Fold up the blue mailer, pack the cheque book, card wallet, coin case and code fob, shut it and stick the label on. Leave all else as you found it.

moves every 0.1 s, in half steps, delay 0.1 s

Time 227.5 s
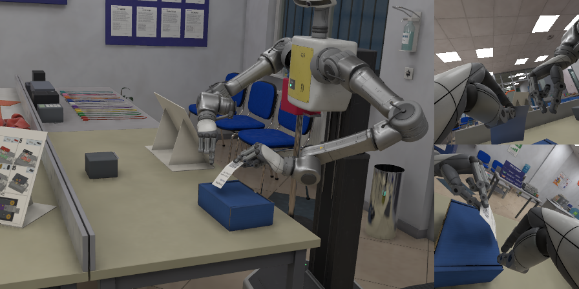C514 R503623695506597476494476403000t517540634i517560636m507547580r490544571e508588820 L525618676413543524548585523000t517458634i518445635m507451568r489454561e654572658

R501498504499500503500 Lm500500502
hold
hold
hold
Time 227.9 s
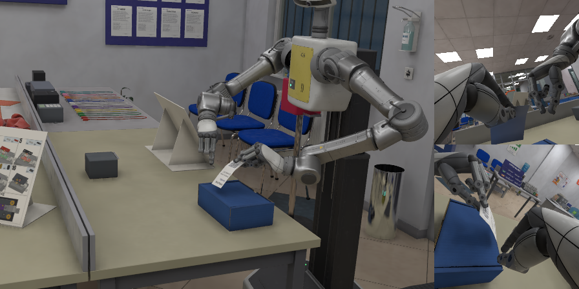C514 R503623695505597476494476403000t517540634i517560636m507547580r490544571e509588819 L525618676413543524548585523000t517458634i518445636m507452571r489455563e654572659

hold
R500496506 L499498504
hold
hold
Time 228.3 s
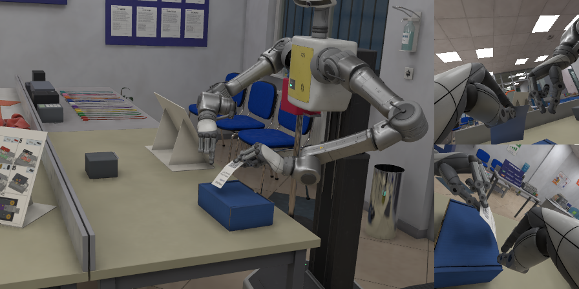C514 R503623696505597476494476403000t517540634i517560636m507547580r490544571e508588820 L525618676413543524548585523000t517458634i518445636m507452571r489455564e654573659

L501498502
hold
L503500503
L506508504500498500500
L508518506500496500500
L511526507500494500500
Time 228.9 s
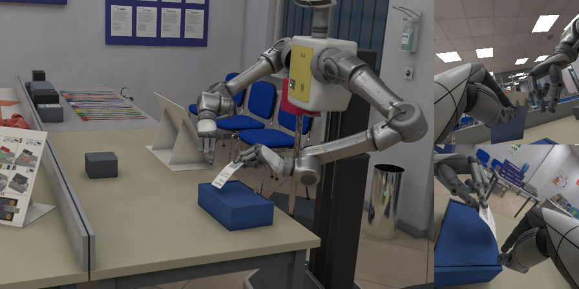C514 R503623696505597476494476403000t517540634i517560636m507547580r490544571e508588820 L525618676413543524548585523000t517458634i518445636m507452571r489455564e654574659

R507502496 L513530508501494497500
R518512477 L515528508504498492500
R529518459e521496455 L515526508505500488500
R533520452e516478451 L513526508507500483500
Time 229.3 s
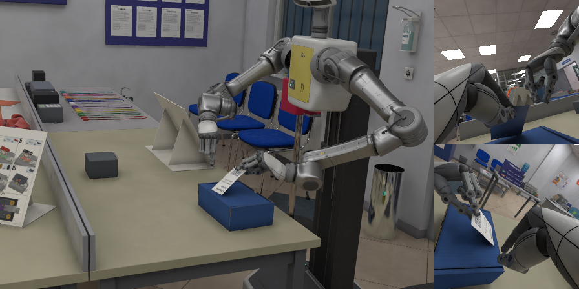C514 R504624693505597476494476403000t517540634i517560636m507547580r490544571e510589817 L527625677413545522549583526000t517458634i518445636m507452571r489455564e656578661

R533522454e507466451 L513526508509500482500
R530522457e507462451 L511524509508500480500m500500501
R530522457e515466449 L509520508508500480500
R529522459497498499500e521472449 L506514504507500483500t501494498i501506498
